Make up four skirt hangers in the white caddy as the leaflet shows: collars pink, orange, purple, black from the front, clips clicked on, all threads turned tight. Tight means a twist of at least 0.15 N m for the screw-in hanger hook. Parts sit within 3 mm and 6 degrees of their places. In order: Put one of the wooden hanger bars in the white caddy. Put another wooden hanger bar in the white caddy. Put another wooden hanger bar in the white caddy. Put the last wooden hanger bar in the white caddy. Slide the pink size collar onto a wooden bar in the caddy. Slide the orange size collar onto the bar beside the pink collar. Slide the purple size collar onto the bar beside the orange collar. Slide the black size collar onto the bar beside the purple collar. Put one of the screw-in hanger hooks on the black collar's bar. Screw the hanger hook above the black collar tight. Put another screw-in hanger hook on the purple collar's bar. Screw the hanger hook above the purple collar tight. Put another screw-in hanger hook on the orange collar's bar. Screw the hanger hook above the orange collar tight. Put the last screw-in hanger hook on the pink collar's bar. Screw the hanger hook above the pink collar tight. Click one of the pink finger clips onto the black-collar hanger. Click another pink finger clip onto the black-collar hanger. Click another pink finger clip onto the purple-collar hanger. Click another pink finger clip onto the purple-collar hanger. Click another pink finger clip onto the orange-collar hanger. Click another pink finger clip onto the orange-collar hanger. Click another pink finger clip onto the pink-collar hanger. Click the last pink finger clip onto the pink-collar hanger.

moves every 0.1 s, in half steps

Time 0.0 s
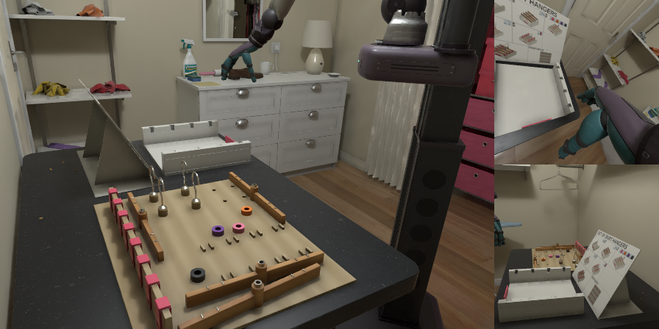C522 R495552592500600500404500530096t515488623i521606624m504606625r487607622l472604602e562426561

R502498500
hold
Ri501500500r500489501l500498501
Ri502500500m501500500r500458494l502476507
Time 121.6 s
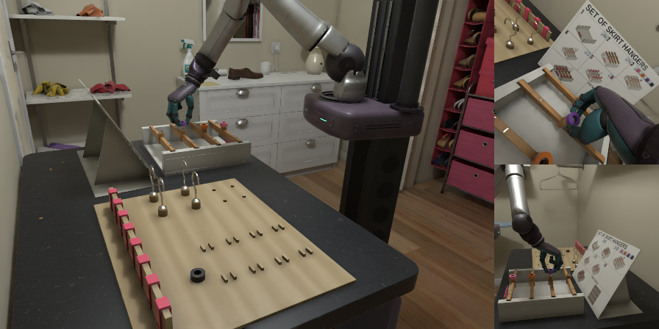C522 R445587564500600499421500438021t514527624i524563625m506563625r490543556l478542551e505476534

hold
R504504496
R506508496502500502500
R506512496
R504512498
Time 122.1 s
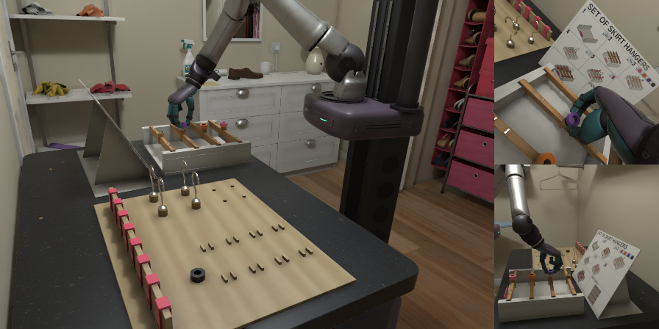C522 R446588563500600500421500438021t514527624i524563625m506563625r490543556l478542551e505476533

R504510498
R502508500
R502506500
R502506500
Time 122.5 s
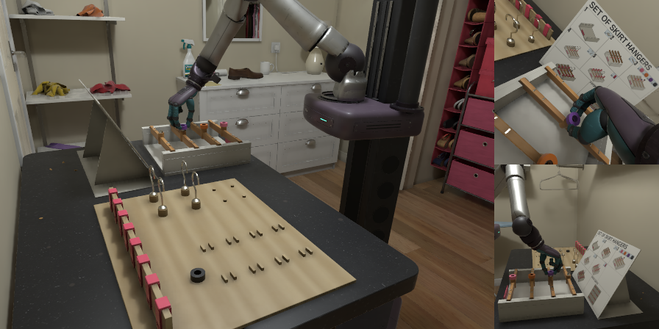C522 R446590563500600500421500438021t514527624i524563625m506563625r490543556l478542551e504476534

R502508500
R502510502t503518495
R502510502
hold
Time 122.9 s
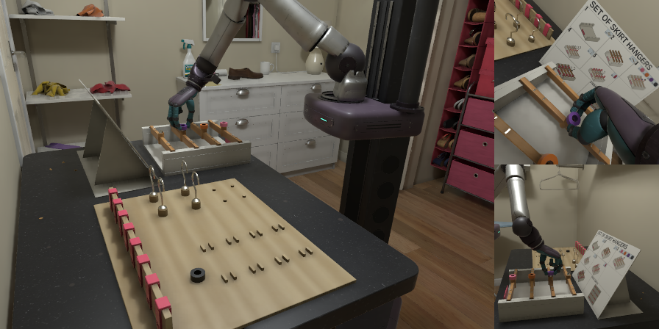C522 R446590563500600500421500438021t515527624i524563625m506562624r490543556l478542551e504477534

hold
hold
hold
hold
hold
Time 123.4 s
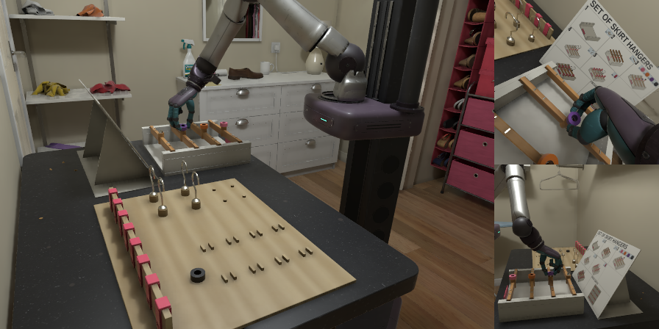C522 R446591563500600501421500438021t516527624i524563625m506562624r490543556l478542551e504477534

R502494500
R502486500
R502486500
hold
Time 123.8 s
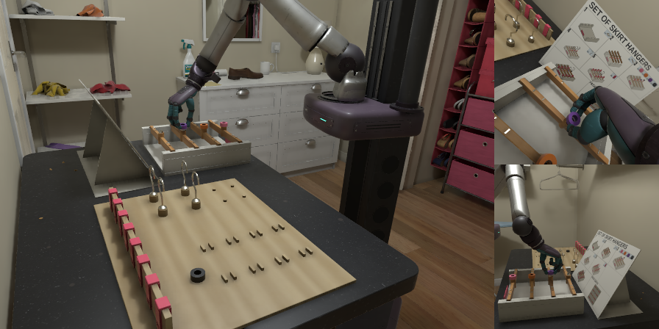C522 R446589563500600500421500438021t516527624i524563625m506563624r490543556l478542551e505476534

Rt501518495m500494498
hold
hold
hold
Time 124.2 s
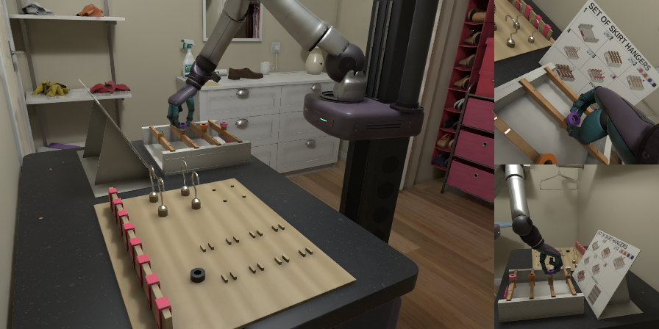C522 R446589563500600500421500438021t515527624i524563625m506563625r490543556l478542551e505476534

hold
R502498500
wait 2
R502498502494500498500
R502498504490500497500
R500498506486500495500
R500498506486500495500
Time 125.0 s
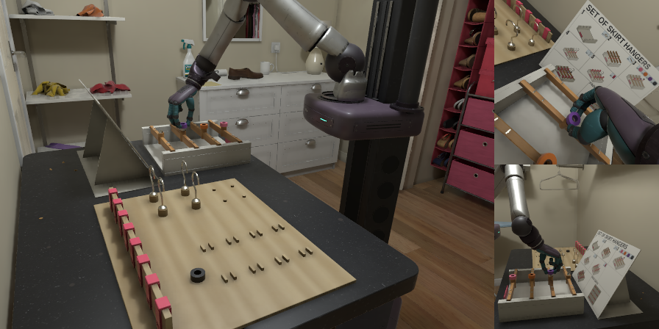C522 R446589563501600496421499438021t515527624i524563625m506563625r490543556l478542551e504477536

R500502504490500497500
R502506502494500498500
R502508502
R500504502
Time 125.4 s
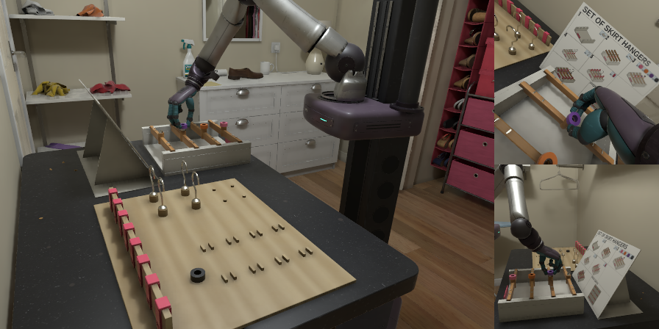C522 R446590564503600491421497438021t515527624i524563625m506563625r490543556l478542551e503479538

R500502500
R500500498
R502500496
R504500496
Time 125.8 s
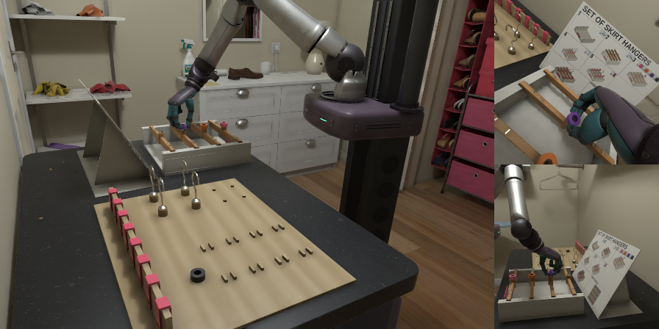C522 R446590563503600491421497438021t515527624i524563625m506563625r490543556l478542551e503479538

R506500498
R506500502
R504500504
R500500504
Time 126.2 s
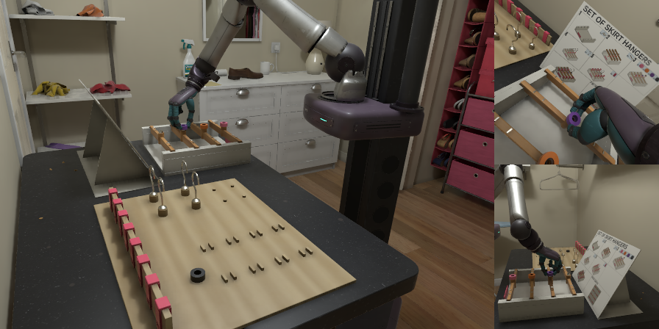C522 R446590564503600491421497438021t515527624i524563625m506563625r490543556l478542551e503479538

R500502500
R500502498
R502506498
R502506498
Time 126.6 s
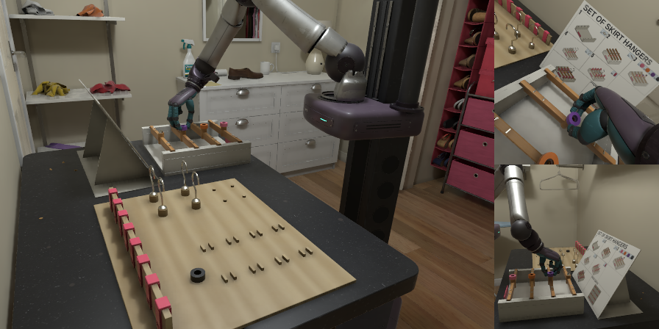C522 R446591563503600491421497438021t515527624i524563625m506563625r490543556l478542551e503480538

hold
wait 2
Rt501513496i499493498m500495498
Rt500505499i500497499m500498499
Rt500499500i500501500m500501500
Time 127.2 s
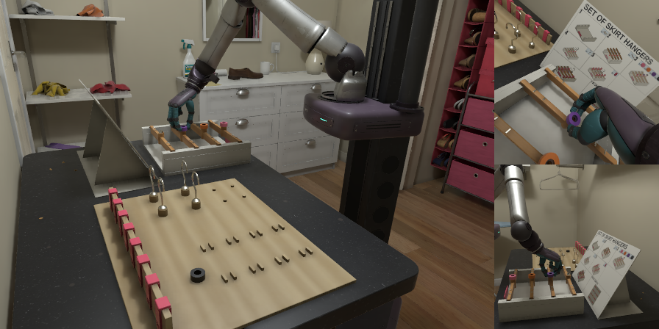C522 R446592563503600491421497438021t514526624i524563625m506563625r490543556l478542551e502480539

Rt500497500i500503500m500503500
Rt500495500i499505500m500505500
Rt501491500i500512500m500511500r500498504l501498503
Rt501495500i500510500r500499504l500499503
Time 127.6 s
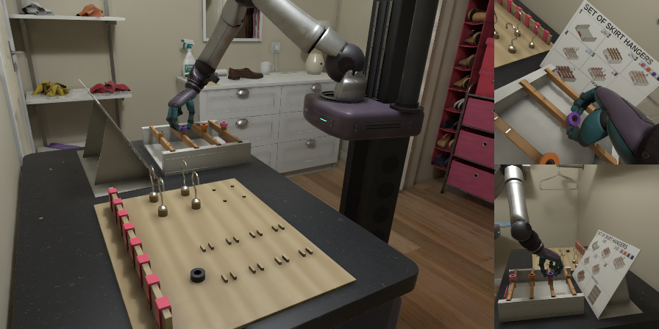C522 R446592563503600491421497438033t514521624i523569625m506569625r490543556l478542551e502480539

Ri500506500m500506500r500498507l501498506
Ri500501500r500500504l500499504
Rr500500504
R502496500r500500502l500500502
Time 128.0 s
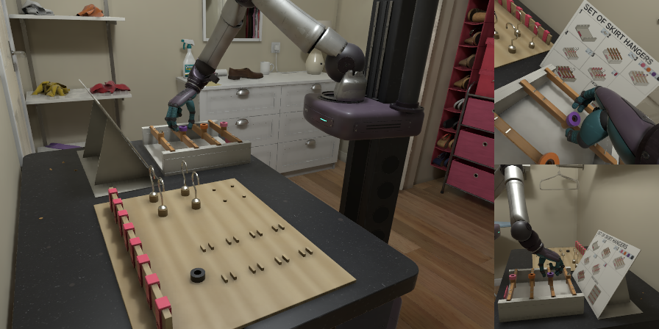C522 R446592563503600491421497438042t515518624i524575625m506575625r490541563l478540557e502480539

R502476498r500500502e505490488
R503454488l501500502e515476477
R510442455500498500500r500500501e526456459
R518444419500496500500r500499501e537444444
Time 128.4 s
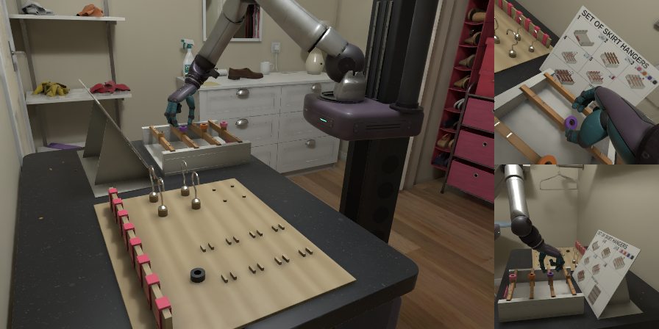C522 R446586561503600491421497438042t515518624i524575625m506575625r490541565l479539559e505476535

R526456380502492500500e542440432
R530470358502490500500r500499501e548444425
R532480344502486500500e548450425
R533490340502484500500e546460429
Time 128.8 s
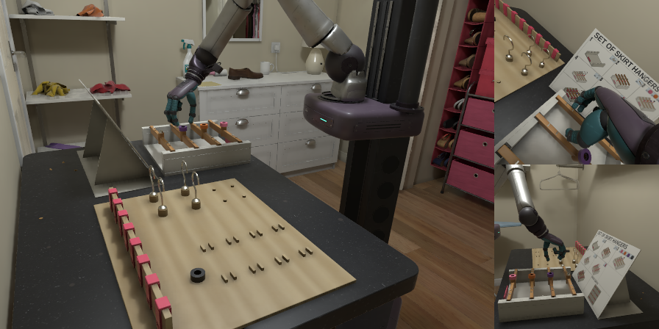C522 R451580540503600492425497434042t515518624i524575625m506575625r490540566l479540559e512467523

R533494338502482500500e543466434
R533500338502480502500e541472438
R533502340502480502500e537478442
R533504340502478502500e535484444
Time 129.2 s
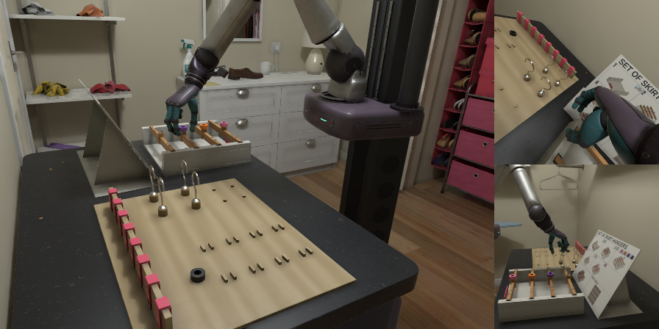C522 R456580512503600494433498426042t515518624i524575625m506575625r490540566l479540559e520461513

R533506340502478502500e531490444
R533506340502478502500e527496444
R533508340502478502500e523500445
R533510340500478502500e519504445
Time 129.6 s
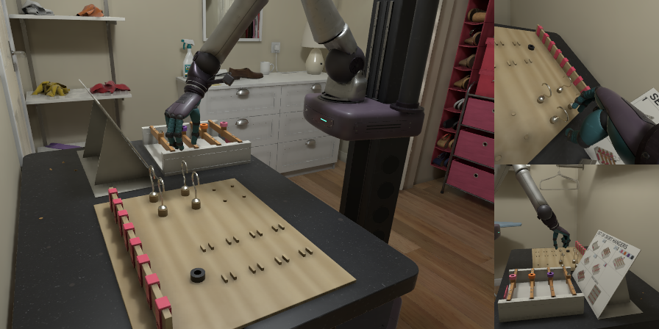C522 R462581485503600496443499418042t515518624i524575625m506575625r490540566l479540559e525460503

R533512340500478502500e515510443
R534512342502476502500e513516441
R533512340502476502500e513520439
R532514342500478504500e511524437
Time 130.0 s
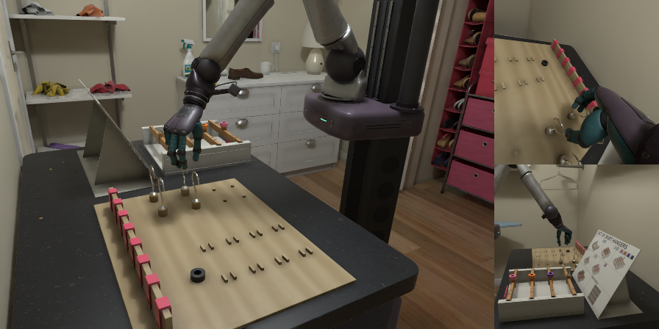C522 R467583458503600498454499411042t515518624i524575625m506575625r490540566l479540559e528462493

R534516342500478504500e510530433
R534518342500480504500
R534520342500480502500
R532524342500482502500
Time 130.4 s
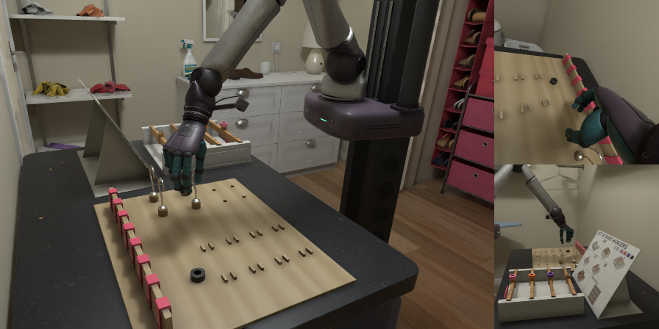C522 R473587431502600499466499406042t515518624i524575625m506575625r490540566l479540559e529468482

R532530344500484502500e514560419
R532536348500486502500e517568415
R531548360500488502500e516576417
R526556378500490502500e508580427
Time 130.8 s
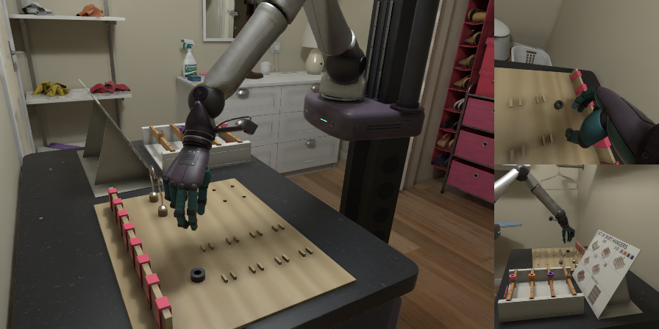C522 R478593405501600500474500403042t515518624i524575625m506575625r490540566l479540559e532479468

R519564413e499576446
R511562447e490564464
R505542476498500502500e489540483
R504520492e492520492
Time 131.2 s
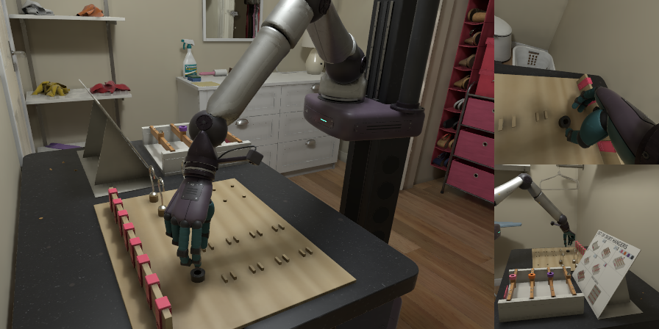C522 R480604393501600500477501403042t515518624i524575625m506575625r490540566l479540559e531489460

Re496506498
hold
hold
hold
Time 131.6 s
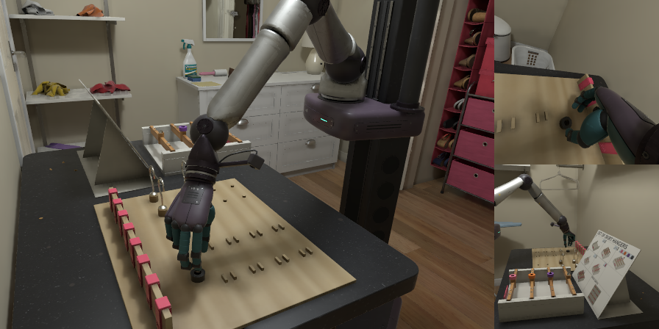C522 R480604392500600500477500403042t515518624i524575625m506575625r490540566l479540559e531490460

hold
R500498504
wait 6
R498518504
R498538504
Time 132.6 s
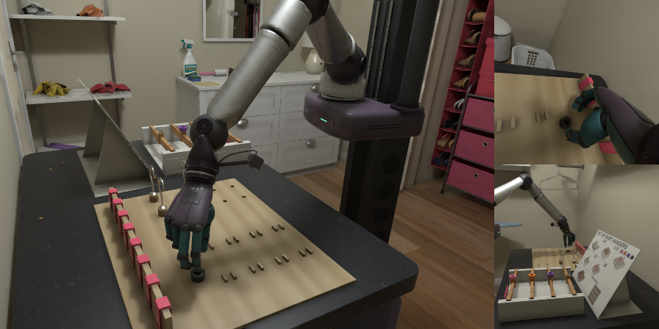C522 R480605392500600500477500403042t515518624i524575625m506575625r490540566l479540559e531490460

R496554504
R498552504
R500538504
hold
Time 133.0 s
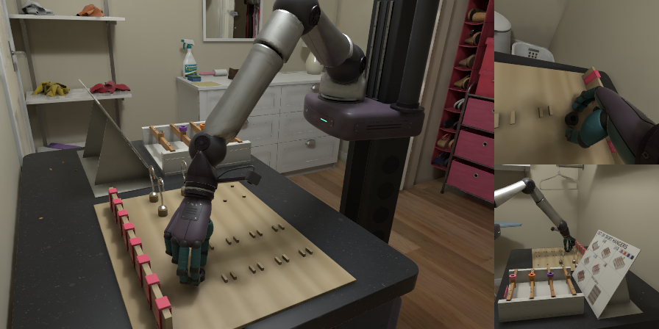C522 R480614393500600500477500403042t515518624i524575625m506575625r490540566l479540559e527496460

hold
hold
Rt500505500i500495500m500496500
hold
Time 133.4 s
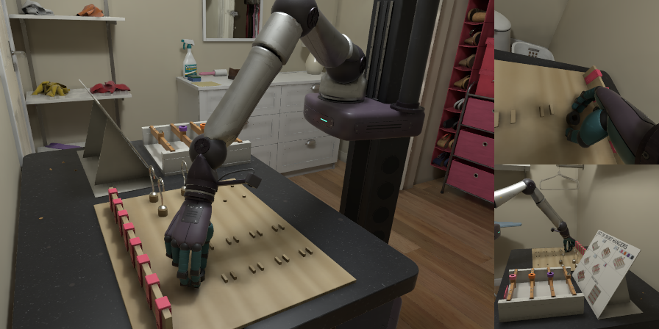C522 R480614393500600500477500403037t515521624i524572625m506573625r490540566l479540559e526497460

Ri500495500m500496500
Rt500503500i500495500m500496500
Rt500503500i500495500m500496500
Rt500503500i500495500m500496500
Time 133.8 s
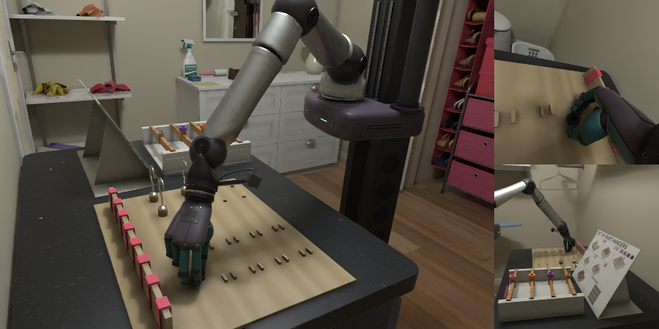C522 R480614393500600500477500403028t515524624i524566626m506568625r490540566l479540559e526497460

Rt500504500i500495500m500496500
Rt500504500i500494500m500496500
Rt500499500i500499499m500496500
Ri500500499m500498500
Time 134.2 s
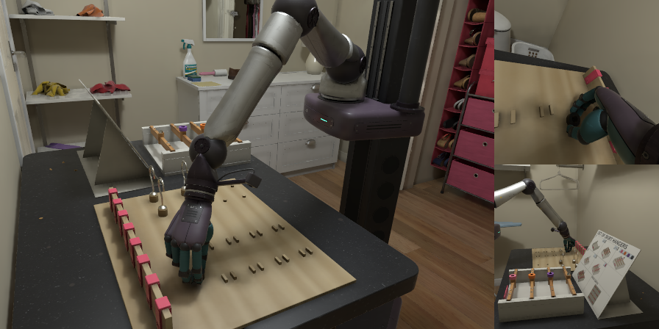C522 R480614393500600500477500403024t515525625i524563625m506564625r490540566l479540559e526497460

Rt500508498i499496498m500499499r500500499
Rt501515497i499492499m500497499r500500497l500500498
Rt501512498i499494499m500498499
Rt501511498i499493499m500496499r500500497l501500497
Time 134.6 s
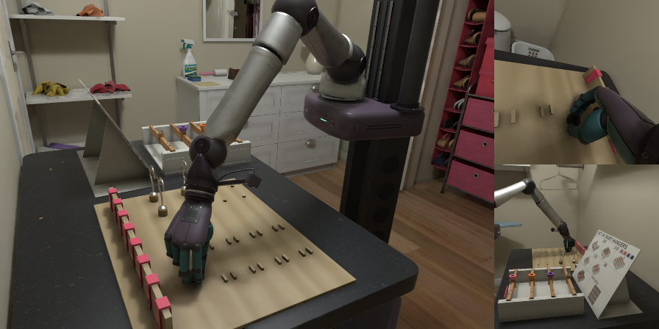C522 R480614393500600500477500403022t515527624i524563626m506565625r490540563l478540557e526497460

Rt501512497i499492498m500495498r500500497
Rl501501498
Rr500500497l500500498
Rt502513497l500500498
Rr500501497l500500498
R500490502t502514496i498492497m500495498r500501497l500501498
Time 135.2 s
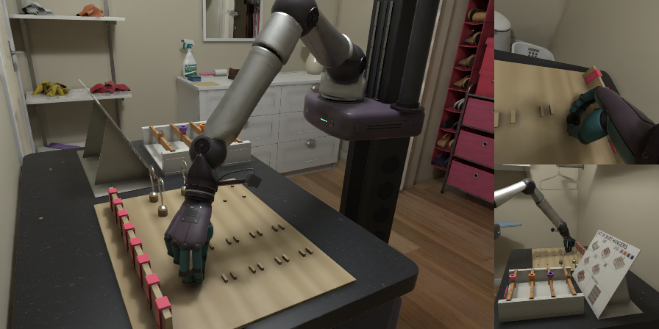C522 R480614393500600500477500403021t515527624i525562626m506564625r490540559l479540554e526497460

R500474502l500501498
R497450516r500501498l500501498e516466507
R488426543500502500500i498491497m499494498e515442521
R478418579500504500500t502515496r500501499l500501499e508424542
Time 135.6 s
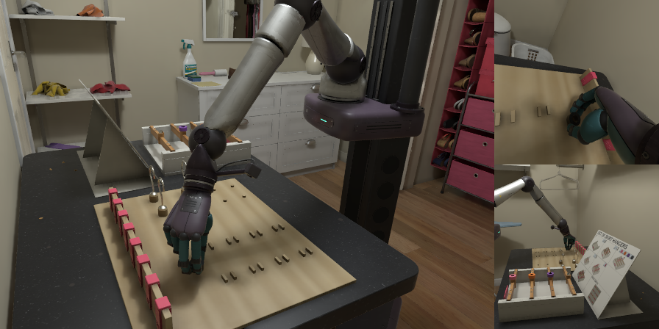C522 R479608395500600500477500403021t515527624i524563625m506564625r490541557l478541551e528491462

R466422612500508500500r500502499e495418560
R459436636500512500500t502516496i498490497e486424571
R456446647500514498500e482432575
R456454653500516498500e484442575
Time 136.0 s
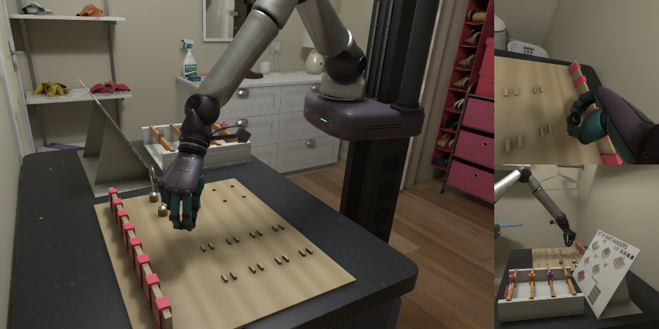C522 R472596415500600499471499404021t515527624i524563625m506564625r490543556l478542551e526478473

R456460655500518500500e486450573
R456464657500520500500e488456571
R454468655500522500500e488462567
R454470655500522498500e487468563
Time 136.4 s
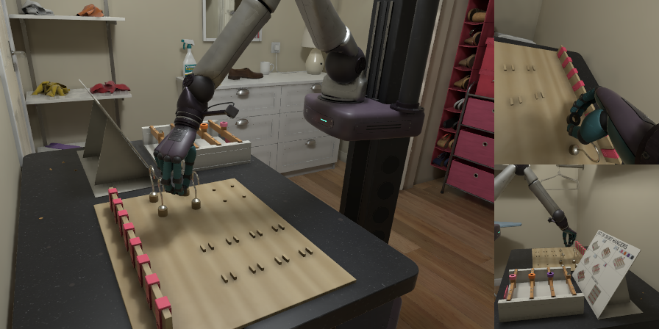C522 R464590441500600499460499408021t515527624i523563625m506564625r490543556l478542551e524469486

R454472657500522498500e489474561
R454472657500522498500e489478559
R454474659500524500500e487482557
R452474657500524500500e485486553
